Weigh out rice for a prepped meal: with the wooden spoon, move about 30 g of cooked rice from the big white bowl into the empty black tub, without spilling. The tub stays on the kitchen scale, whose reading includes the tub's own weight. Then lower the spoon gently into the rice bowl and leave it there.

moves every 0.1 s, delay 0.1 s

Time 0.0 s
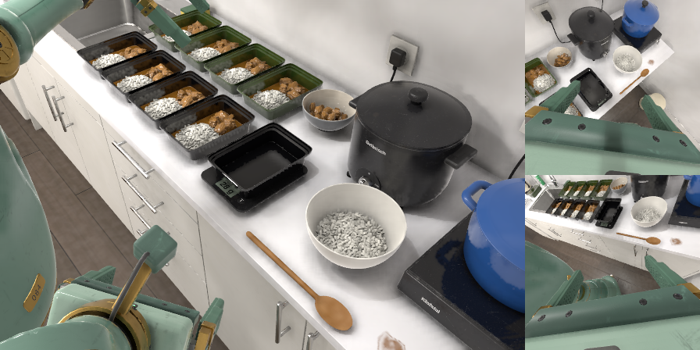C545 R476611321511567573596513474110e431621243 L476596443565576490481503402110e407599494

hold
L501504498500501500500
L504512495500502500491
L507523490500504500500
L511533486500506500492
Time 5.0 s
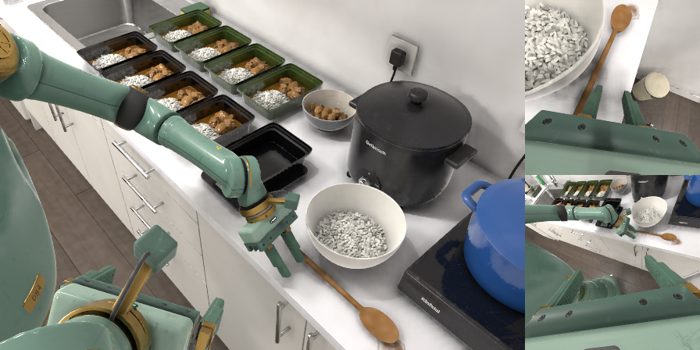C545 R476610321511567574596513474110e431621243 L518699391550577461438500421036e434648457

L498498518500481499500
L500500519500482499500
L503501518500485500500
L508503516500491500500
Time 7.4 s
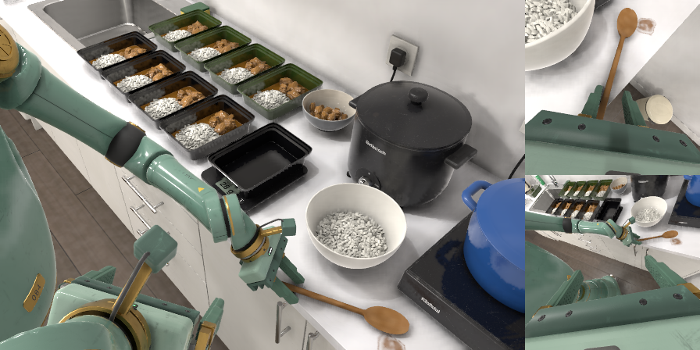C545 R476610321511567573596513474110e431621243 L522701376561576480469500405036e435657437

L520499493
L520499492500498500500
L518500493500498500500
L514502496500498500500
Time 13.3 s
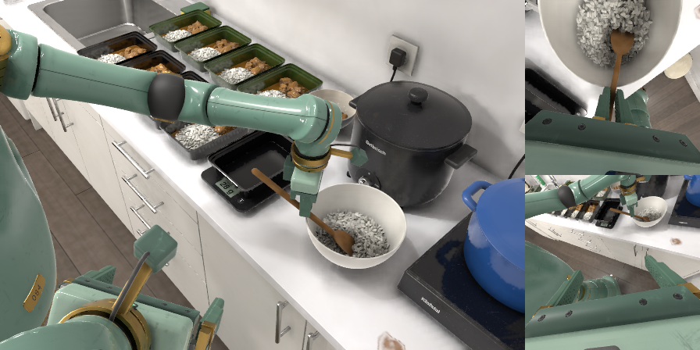C545 R476610321511567574596513474110e431621243 L525676406502600499472499404011e459629438

L505504498497500489500
L505503499497500489500
L505503499496500489500
L504502499497500490500
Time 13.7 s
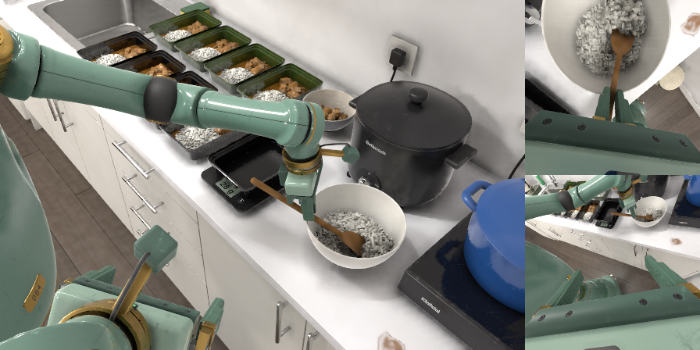C545 R476610321511567574596513474110e431621243 L527678405519598493472499404011e454635444

L503501499497500490500
L502500499497500490500
L501500500497500489500
L499499500497500489500
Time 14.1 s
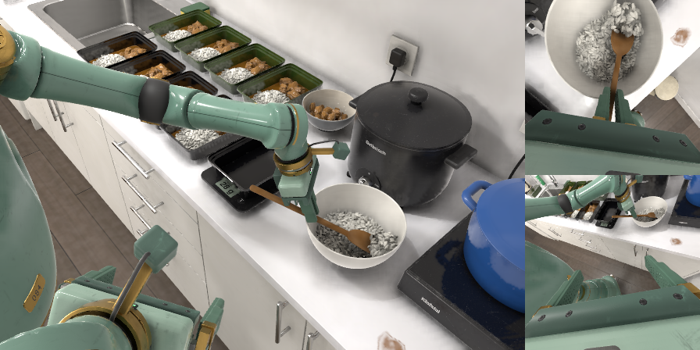C545 R476610321511567574596513474110e431621243 L528678405531594489472498404011e450637447

L497498501497501489500
L495497503497500488500
L493496507497500487500
L490495515496500486500
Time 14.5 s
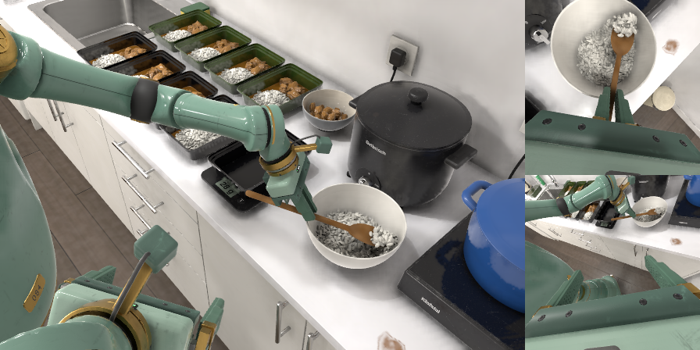C545 R476610321511567574596513474110e431621243 L527677406549586484472499404010e441642456

L488494522496500486500
L487494526496500487500
L488495527497500488500
L491496522498501491500e473498520
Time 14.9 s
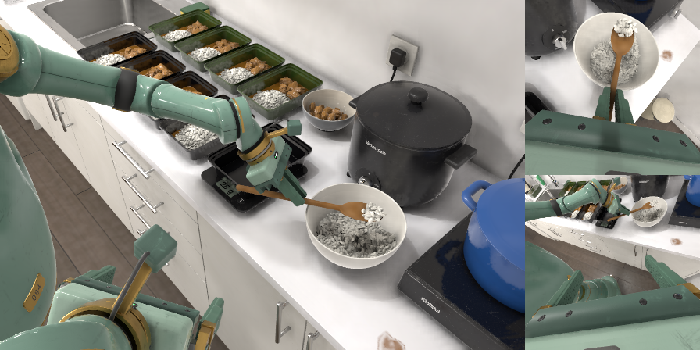C545 R476610322511567574596513474110e431621243 L522675416564574479471498404010e428642469

L494497516498501494500
L497498509499500496500
L498499504
hold
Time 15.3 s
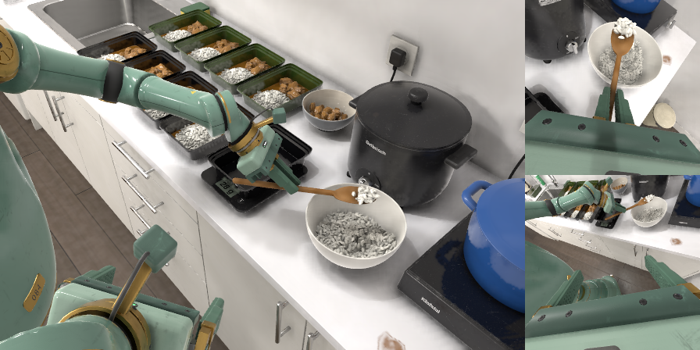C545 R476610321511567574596513474110e431621243 L520674421568570478470498404010e422642472

hold
hold
hold
hold
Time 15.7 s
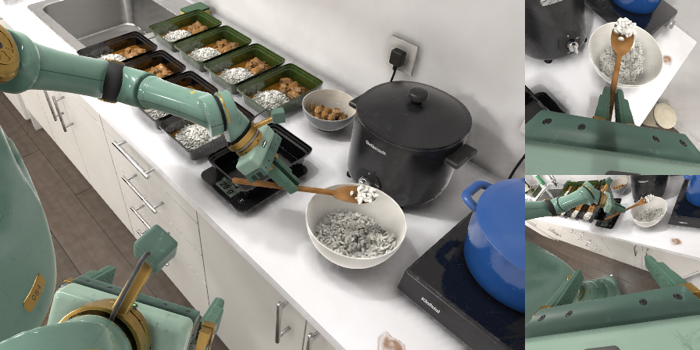C545 R476610321511567573596513474110e431621243 L520674421568570478471498404010e422642473

L497500501
L494500503500499500500
L490500506500498500500
L488500508
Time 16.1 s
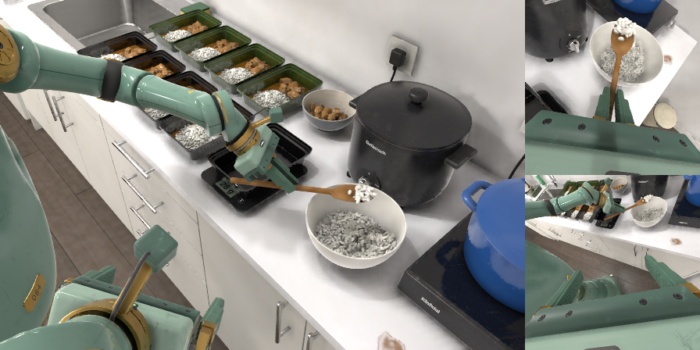C545 R476610321511567574596513474110e431621243 L519674422568570478472498404011e421642473

L485501509500498500500
L483501510500498500500
L482501510500497500500
L482501511
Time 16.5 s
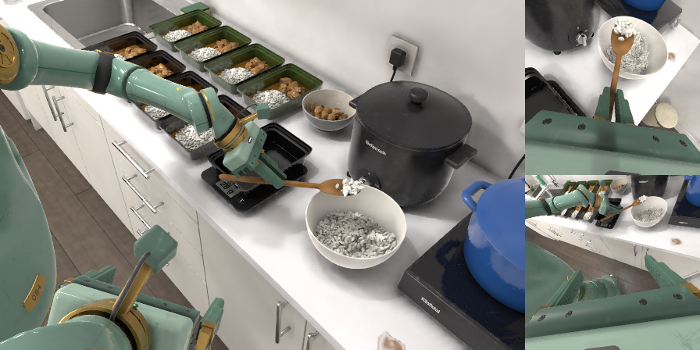C545 R476610321511567574596513474110e431621243 L512675426569570481475498403011e415639479

L482501511500498500500
L482501511500497500500
L482501511500497500500e483493509
L482501511500497500500
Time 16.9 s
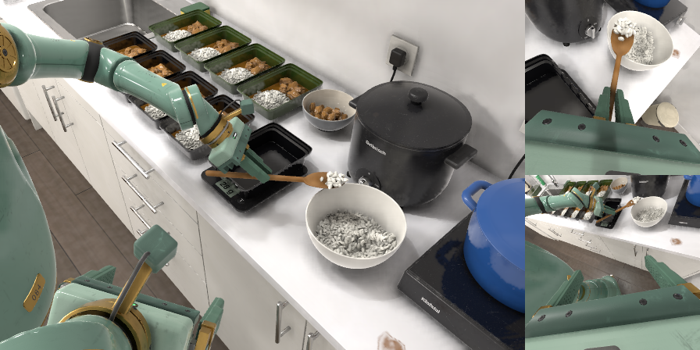C545 R476610321511567574596513474110e431621243 L504675431570570483479498402011e408635484

L482501511
L482501511500497500500
L482501511500497500500
L482501511500497500500
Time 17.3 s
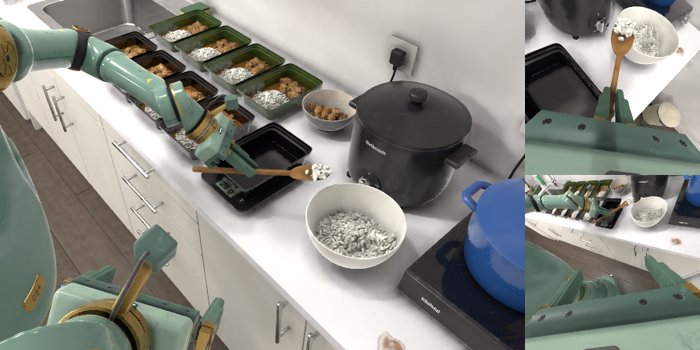C545 R476610321511567574596513474110e431621243 L497676436570570486483498402011e401629488

L483501511500498500500
L482502511500498500500
L482502511500497500500e485486506
L482501510500497500500e484489504
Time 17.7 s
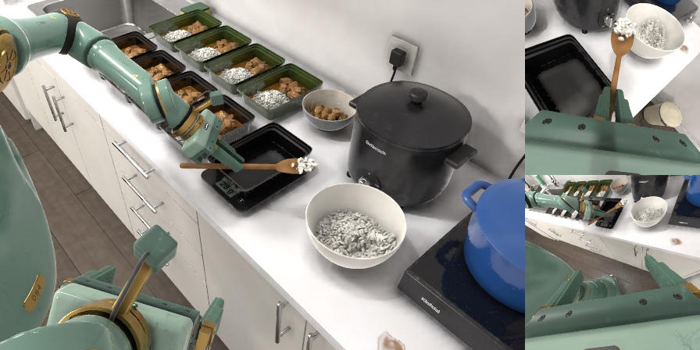C545 R476610321511567574596513474110e431621243 L490676441571569488486498401011e396621492

L483501510e484489504
L483501511500498500500e482491503
L483502511500497499500e480495501
L483501511500497499500e478499498
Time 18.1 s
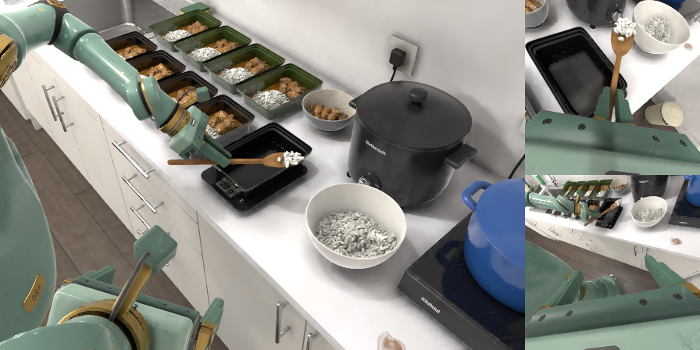C545 R476610321511567574596513474110e431621243 L483677446572569491489497401011e388618493

L482501511501497500500e476502497
L482501511501497500500
L482501512501497501500
L483500513501498502500e477503493
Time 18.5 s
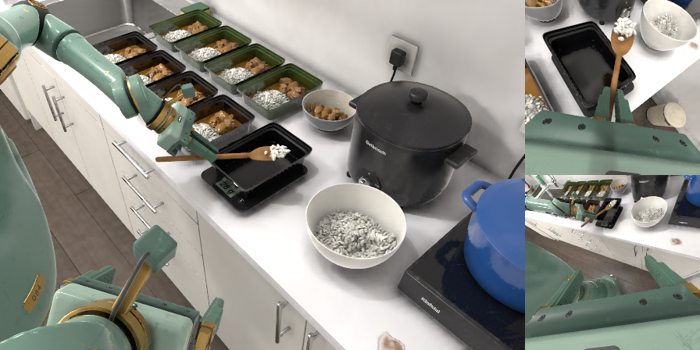C545 R476610321511567574596513474110e431621243 L475677451572569494494499400011e378618492

L483500513503498505500e479502495
L482500514505498507500e484501495
L483499515507499509500e491497498
L485499515509500511500e497498500
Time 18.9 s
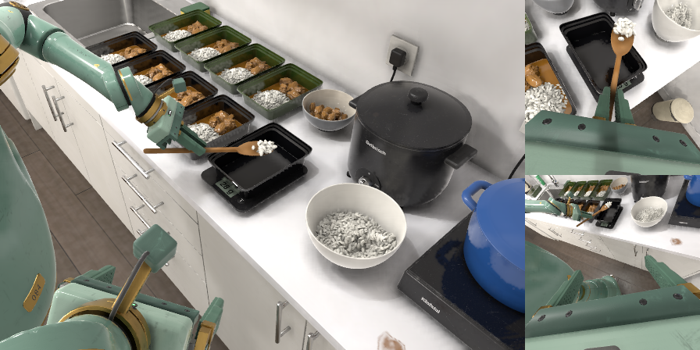C545 R476610322511567574596513474110e431621243 L469677456567575500496503400010e372619490

L488499514512501511500e504500501
L491498512514501510500e509502502
L494498509516502509500e514504503
L497498507517503508500e518505503
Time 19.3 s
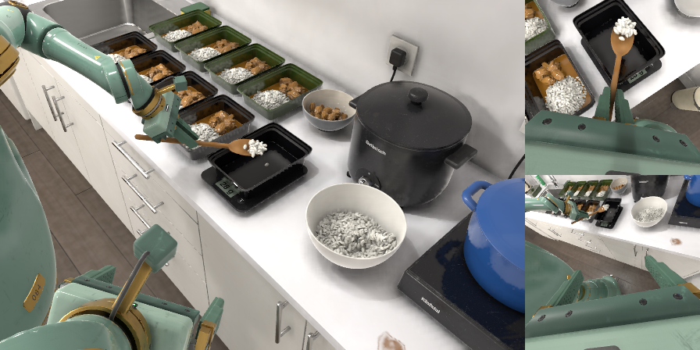C545 R476610321511567573596513474110e431621243 L464677462554583515492523403010e374619491

L499498505517504507500e520505503
L499498503517505506500
L499498502518505505500
L500498501518505505500e537483509
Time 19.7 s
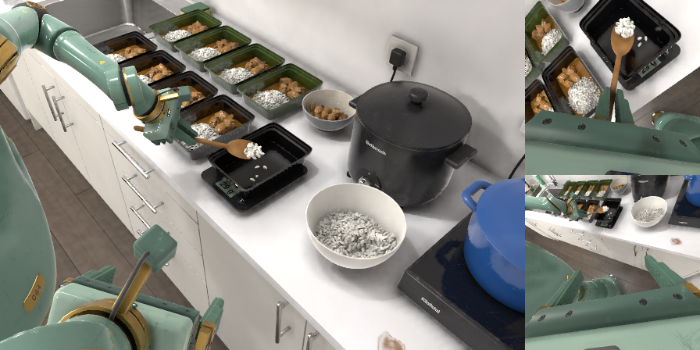C545 R476610322511567573596513474110e431621243 L464676464549581533483546413010e384618493

L500498502518504505500
L500498503518504505500
L500498503517504505500
L499498500516504506500
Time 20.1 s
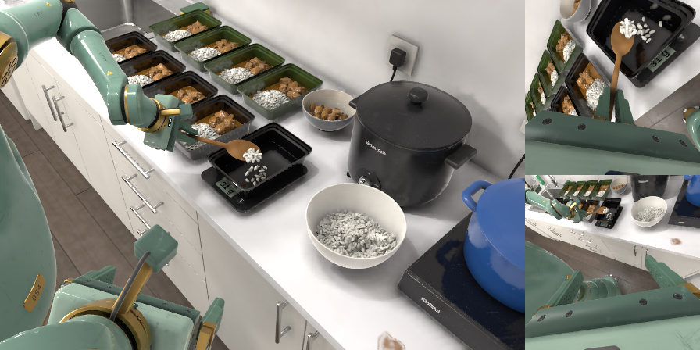C545 R476611321511567573596513474110e431621243 L464676465546573550474565428010e396617493

L499499498515504505500
L500499498513504504500
L500500499510503503500
L500500499507502502500
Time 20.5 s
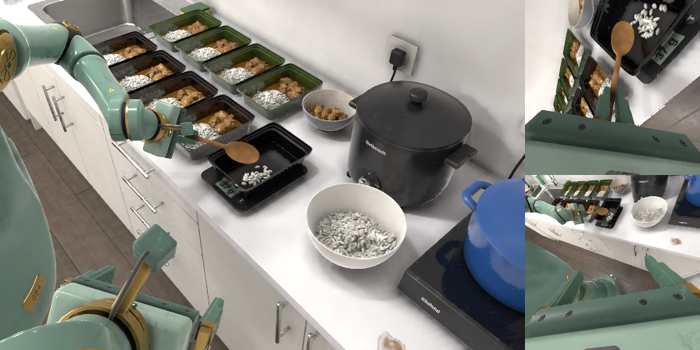C545 R476610321511567573596513474110e431621243 L464675464545566560466575443010e396630488

hold
L500499500502500500500
hold
hold
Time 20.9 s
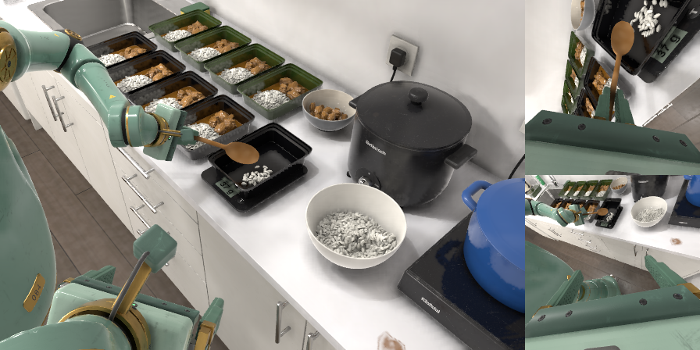C545 R476610321511567573596513474110e431621243 L464675464545563563465577447010e396633487

hold
L502494498496499501500
L505487496492498502500
L509478495488497503500
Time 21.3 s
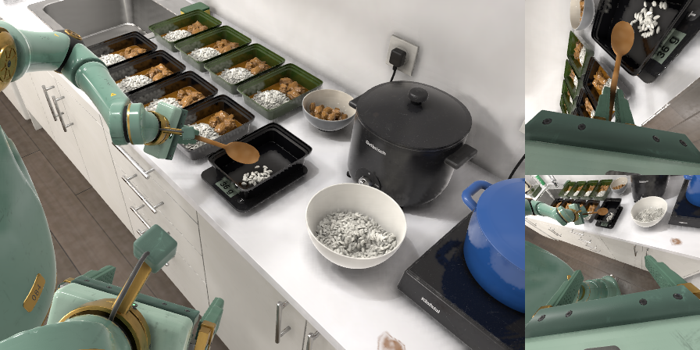C545 R476610321511567573596513474110e431621243 L465673463543568560465574442010e397632487

L511473494485495504500
L513471493483495505500
L515471491483495505500e523492501
L521474486484495506500e534487501
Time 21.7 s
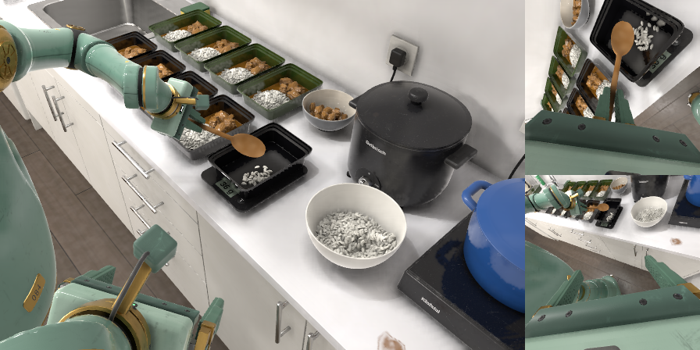C545 R476610321511567573596513474110e431621243 L470663461535581547464559427010e401630487

L526478480485496506500e542484498
L534483474486496507500e550488490
L539488469487497508500e554491483
L543490465488497508500e556488478
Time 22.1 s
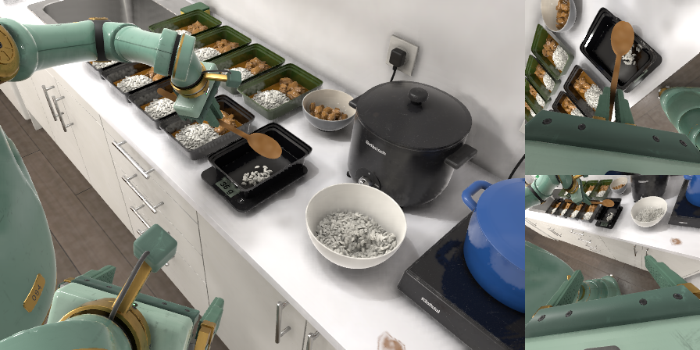C545 R476610322511567573596513474110e431621243 L484655450522593530464536414010e424624483

L544490464489497508500e553484475
L545490464489497507500e549483472
L545492465489498507500e545485469
L542496467489498507500e540489466
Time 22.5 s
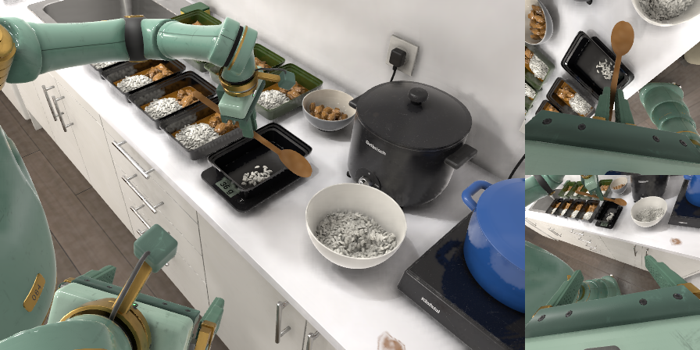C545 R476611321511567573596513474110e431621243 L502651435509598516465518408010e444617471

L539501470490497508500
L531511475493496508500
L523521481496496508500
L517528486497497507500
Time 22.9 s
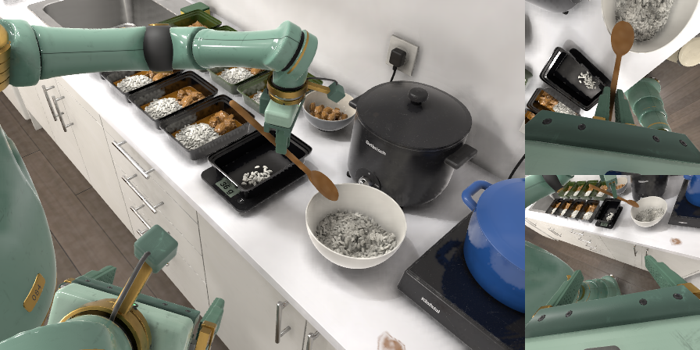C545 R476611321511567573596513474110e431621243 L515654424495600506468504405010e457616456

L515530490498498506500
L514529493
L514526495501499501500
L513524495501499499500
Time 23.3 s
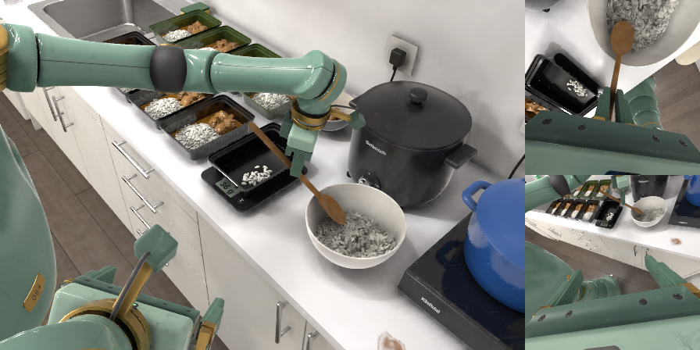C545 R476610321511567573596513474110e431621243 L522665421488599504470500405010e461620444

L512522496500500498500
L511519497499500495500
L509517498499500493500
L507514499499500492500
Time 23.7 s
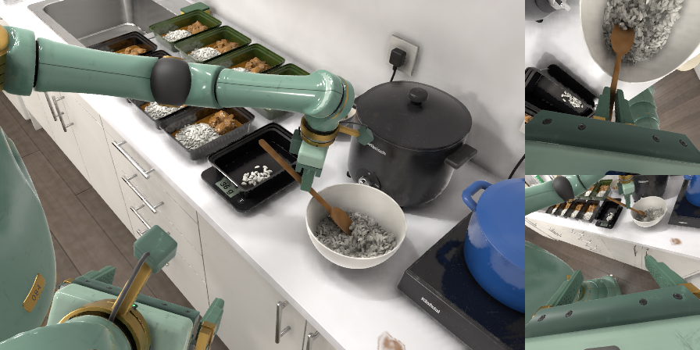C545 R476610321511567573596513474110e431621243 L526673419494600502471501404011e461623440

L506511499498500491500
L505508499497500490500
L505507499497500489500
L505505499497500489500
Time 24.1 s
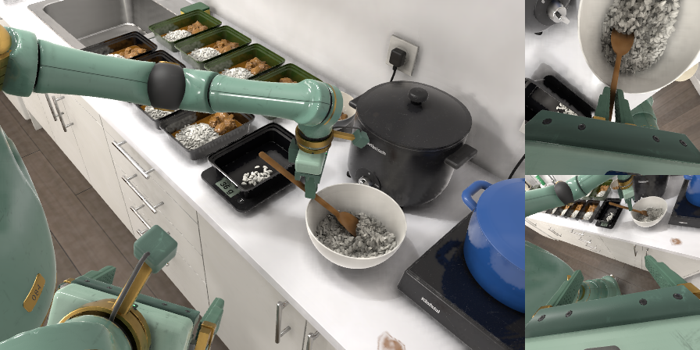C545 R476610321511567574596513474110e431621243 L529677418507600499471501404011e457628445

L505505499497500489500
L505503498497500489500
L505502498497500489500
L504501498497500489500
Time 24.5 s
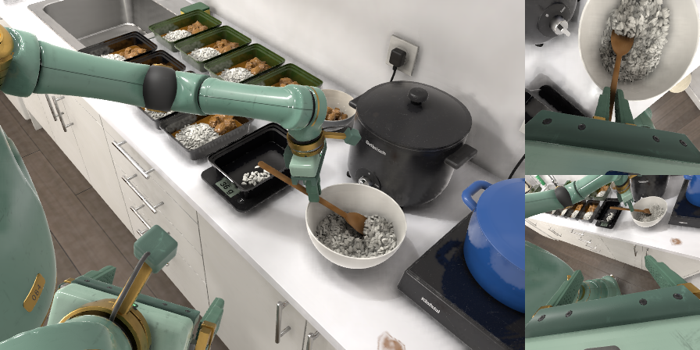C545 R476610321511567574596513474110e431621243 L531678418523597494471501404011e453632450

L503501500497500489500
L501500500497501489500
L500499500497500489500
L498498500497500488500
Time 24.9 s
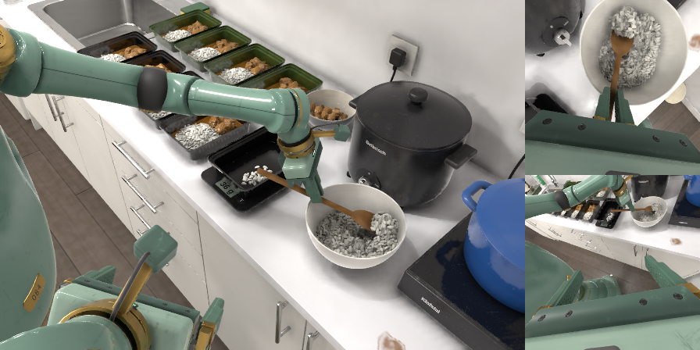C545 R476610321511567574596513474110e431621243 L532678417537592490471501404011e447636455

L495497502497500488500
L490496505496500486500
L486495507496500485500
L482494510496500484500
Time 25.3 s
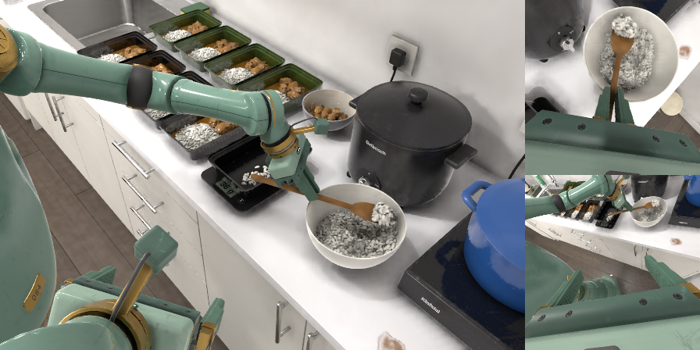C545 R476610321511567574596513474110e431621243 L528677419554582485471501404010e436639464

L480493511496500485500
L483494510496501488500
L488496507497501491500
L494498504499500495500
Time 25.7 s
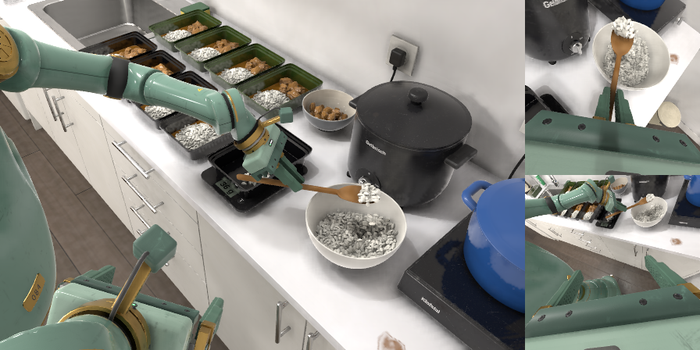C545 R476610321511567574596513474110e431621243 L522675423567571480471501404010e426640472

L497499501
hold
hold
hold
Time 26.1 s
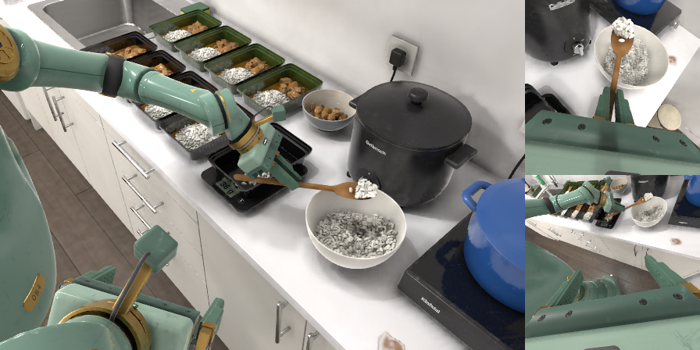C545 R476610321511567574596513474110e431621243 L521674424569569480471501404010e423639474

hold
hold
L497499502
L493500504500499499500
L489500506
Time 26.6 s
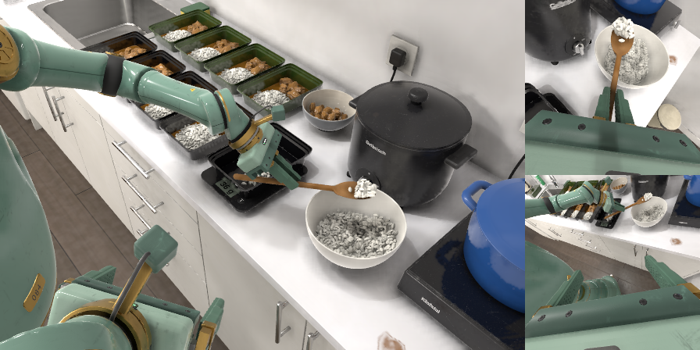C545 R476610321511567574596513474110e431621243 L520675425569569480472501404011e421639475

L486500507500498500500
L484500509499498500500e486497509
L483501509499498500500
L481501510500497500500
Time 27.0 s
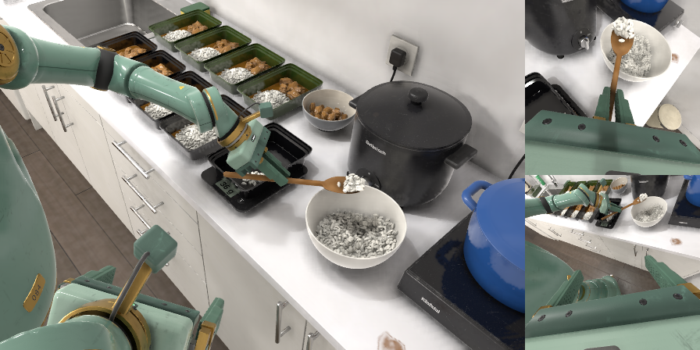C545 R476611321511567574596513474110e431621243 L514675428570569482474500403011e416637479

L481501511500497500500
L481501511500497500500
L481501511500497500500
L481501511500497500500
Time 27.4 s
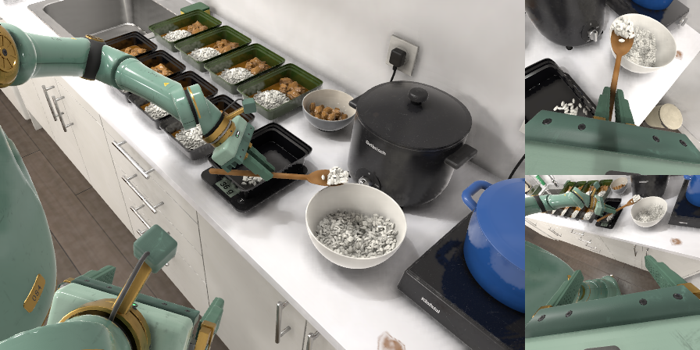C545 R476610321511567574596513474110e431621243 L507675432571569485478501402011e411634483

L480502511500498500500
L480502511500498500500e483486509
L481501510500497500500
L481501510500497500500
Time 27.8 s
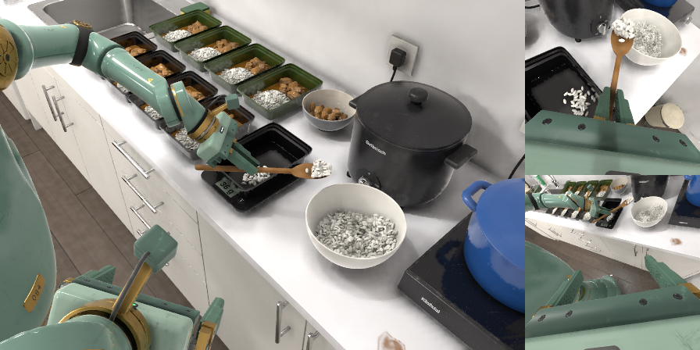C545 R476610322511567574596513474110e431621243 L498676438571569487482500402011e402627489

L481501510500497500500
L481501511500497500500
L482501511499497500500
L481501510499498500500
